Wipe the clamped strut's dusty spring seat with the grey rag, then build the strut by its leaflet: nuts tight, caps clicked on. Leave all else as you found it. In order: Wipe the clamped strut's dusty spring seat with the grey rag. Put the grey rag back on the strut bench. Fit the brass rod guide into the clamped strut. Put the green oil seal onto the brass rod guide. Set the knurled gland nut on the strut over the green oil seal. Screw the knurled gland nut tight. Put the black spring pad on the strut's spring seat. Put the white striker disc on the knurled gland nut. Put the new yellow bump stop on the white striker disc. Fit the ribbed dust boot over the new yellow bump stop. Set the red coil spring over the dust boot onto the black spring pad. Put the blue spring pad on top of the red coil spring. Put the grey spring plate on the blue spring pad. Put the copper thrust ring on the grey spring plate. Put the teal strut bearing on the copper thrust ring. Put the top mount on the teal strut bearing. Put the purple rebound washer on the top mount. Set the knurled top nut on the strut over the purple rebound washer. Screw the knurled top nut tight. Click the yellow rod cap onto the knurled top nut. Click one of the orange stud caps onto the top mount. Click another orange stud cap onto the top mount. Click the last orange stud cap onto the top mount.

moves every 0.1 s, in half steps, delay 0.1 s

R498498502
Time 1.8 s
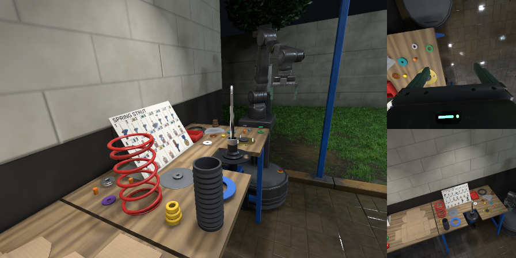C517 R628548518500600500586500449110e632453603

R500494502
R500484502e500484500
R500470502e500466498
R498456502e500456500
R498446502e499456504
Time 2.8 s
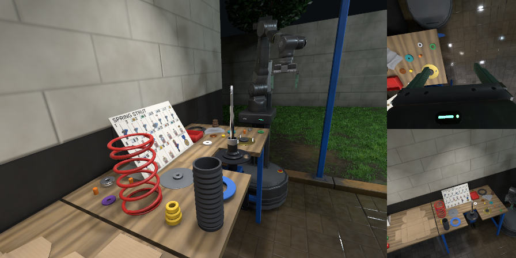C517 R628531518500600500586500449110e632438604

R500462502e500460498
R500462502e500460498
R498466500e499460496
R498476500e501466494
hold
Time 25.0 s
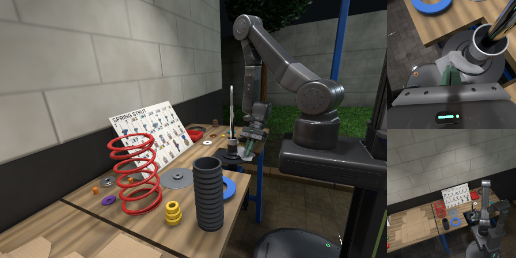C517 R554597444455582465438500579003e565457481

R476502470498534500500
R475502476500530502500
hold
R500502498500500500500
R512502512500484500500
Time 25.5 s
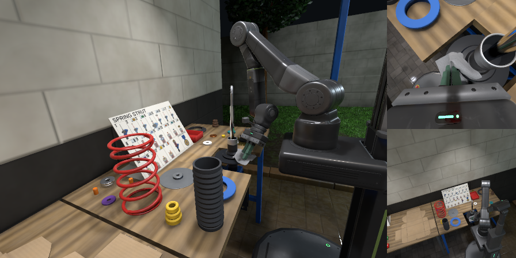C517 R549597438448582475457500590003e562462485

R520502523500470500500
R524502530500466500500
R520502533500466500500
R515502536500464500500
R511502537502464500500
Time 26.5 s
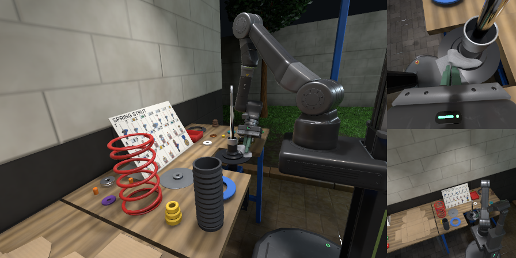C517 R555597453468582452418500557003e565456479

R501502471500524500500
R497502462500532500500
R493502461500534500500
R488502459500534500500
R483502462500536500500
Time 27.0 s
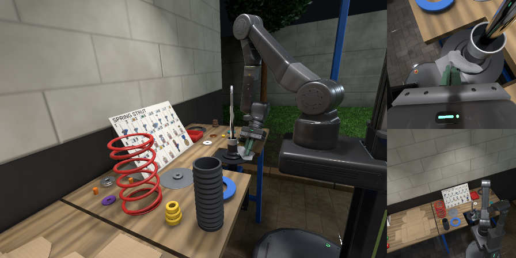C517 R554597444456582463436500577003e565457481

R477502466500536500500
R476502470500532500500
R480502477500526502500
R485502486500516502500
R500502502500496500500
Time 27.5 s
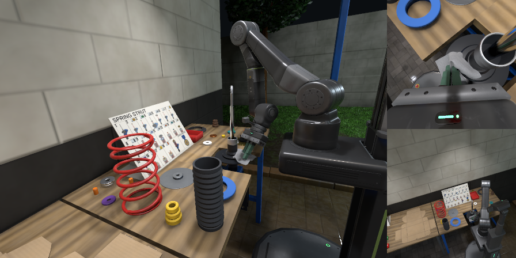C517 R549597438448582476457500591003e563462485

R515502514500480500500
R523502524500470500500
R524502530500466500500
R518502533500464500500
R515502536500464500500
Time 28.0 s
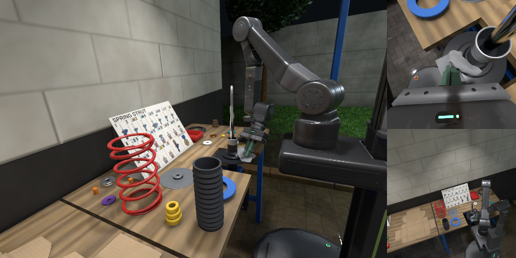C517 R554597443454582465439500579003e565458483

R511502537500464500500
R507502537502466498500
R500502535502470498500
R497502527502476498500
R499502514502486500500
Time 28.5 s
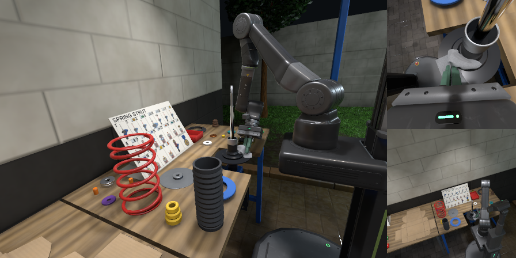C517 R555597453467582453418500558003e565456480

hold
hold
hold
R500474502
R501444506502500498500
R508426519505498495500
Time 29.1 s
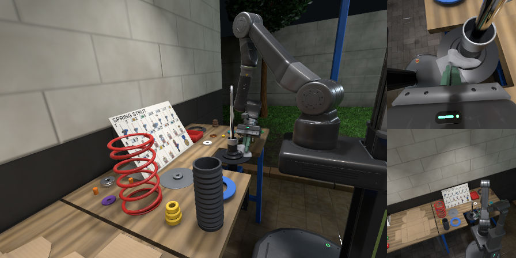C517 R555595454469582452416500554003e565453477

R513422540511496494500
R520430563517494491500
R519442582520492488500
R508460598522492486500
R493474607522492488500
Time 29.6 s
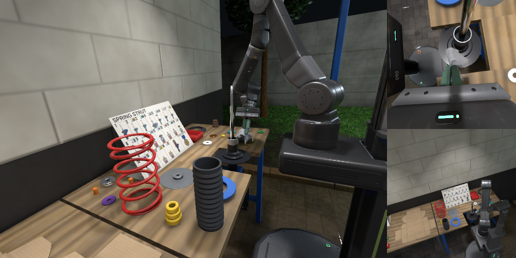C517 R559575470478590462414500550003e580435459

R478490612520492488500
R470500613519492490500
R463508610517492491500
R459510609517492493500
R457514610517492493500
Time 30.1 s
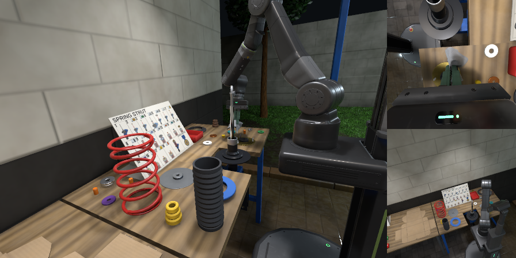C517 R553574498488596475410500544003e576439464

R459516609515492493500
R461520609515492495500
R463522608513494496500
R465522610513494496500
R467524610513492496500
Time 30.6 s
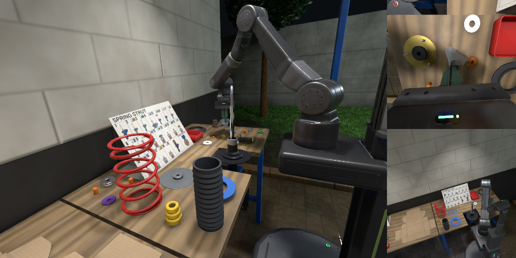C517 R542578528495599488408500538003e568451477

R469526607511492496500
R472526601512494498500
R477532584510494498500
R483538562508494499500
R489554539
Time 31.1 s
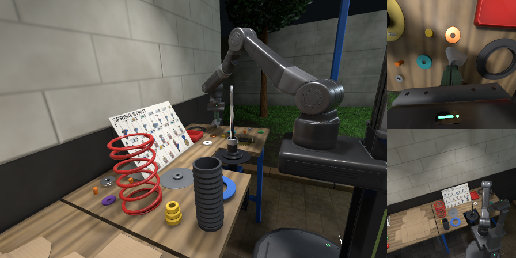C517 R534585556500600497405501532003e561469490

R494564521
R498560509502500500500
R500544500
R501522496
R501506496
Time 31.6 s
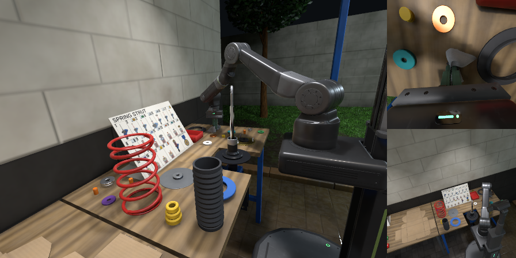C517 R532601562500600499405501531003e557482496

hold
hold
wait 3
R502496498
hold
hold
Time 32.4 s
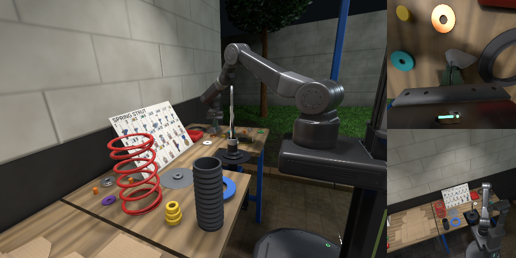C517 R532601562500600500405500531003e557482496

hold
R499498496502500500540
R499498496502500500540
R500498498500500502540
R500498500500500502540
R502498500500500500540
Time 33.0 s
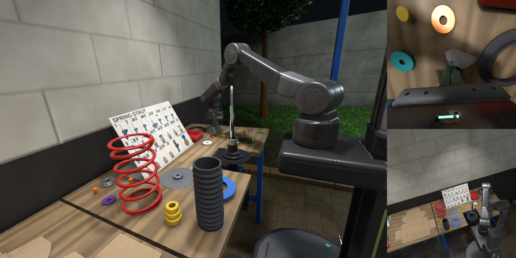C517 R532601562500600500405500531018e557482496

R502498498500500500540
R500498498500500500521
hold
hold
hold
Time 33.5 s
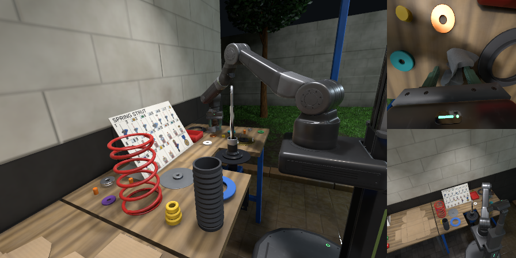C517 R532601562500600500405500531060e557482496

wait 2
R499468496
R495442495498504500496
R480434491494516503500
R463446488489530504500
R445460486485542507500
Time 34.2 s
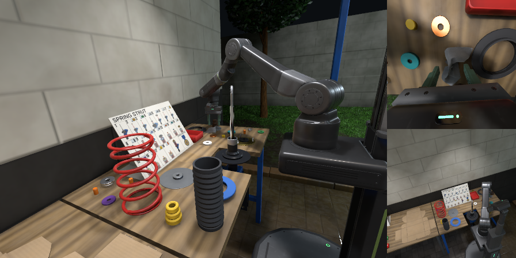C517 R529591561498600497408500539056e558477494

R432476482482552511500
R423484482481554516500
R421486482481554518500
R420488484483554519500
R418490487486554521500
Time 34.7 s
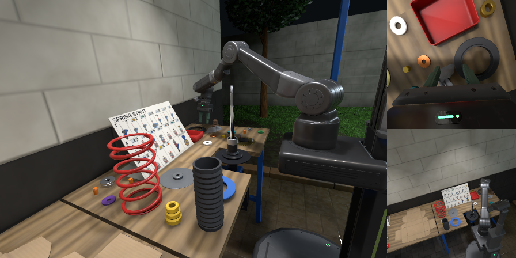C517 R509585557481597484437500578056e555480494

R418490487488554525500
R418492487491554526500
R419494488493554526500
R421498490494554525500
R423502492499554527500
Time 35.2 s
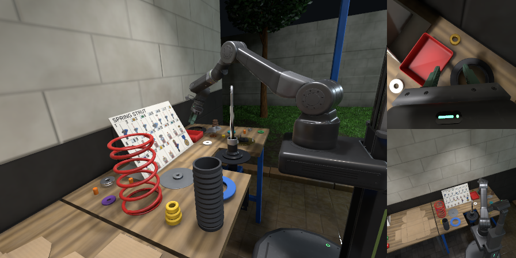C517 R484584554451587494488501599056e551480490

R427504491503554526500
R435508492504552524500
R444510494504546522500
R460510495505536517500
R475506496504524511500
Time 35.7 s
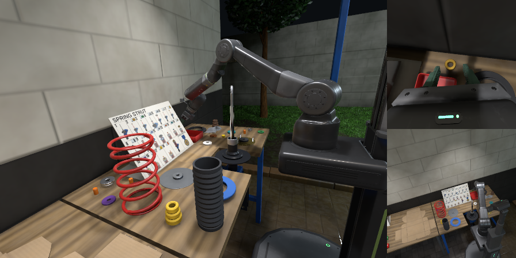C517 R469586553438576519530501595056e545479484

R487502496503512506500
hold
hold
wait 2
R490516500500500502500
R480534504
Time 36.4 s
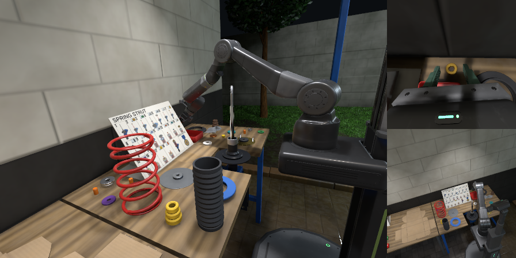C517 R466587553437573525537500593056e543479482

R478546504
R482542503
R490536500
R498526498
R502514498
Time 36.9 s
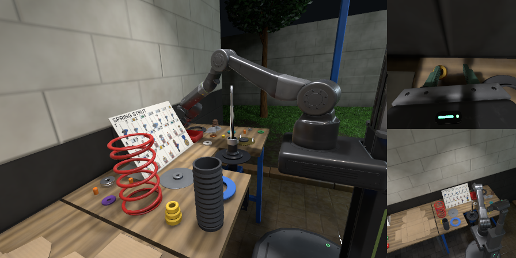C517 R461598554437573525537500593056e539489485

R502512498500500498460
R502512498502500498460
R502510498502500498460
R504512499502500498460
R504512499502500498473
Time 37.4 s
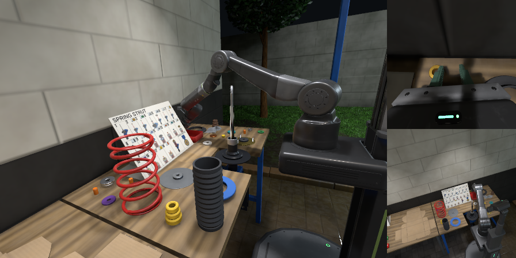C517 R461598554436572525537501593027e538490485

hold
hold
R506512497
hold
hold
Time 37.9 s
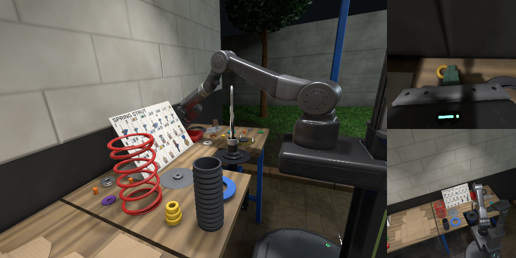C517 R461598554435572526537500593000e538490485

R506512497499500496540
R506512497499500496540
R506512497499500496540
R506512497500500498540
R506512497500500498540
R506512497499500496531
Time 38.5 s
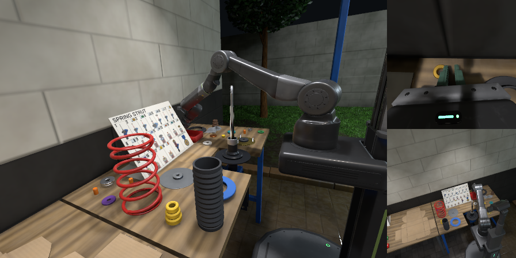C517 R461598554435572526537500593036e538490485

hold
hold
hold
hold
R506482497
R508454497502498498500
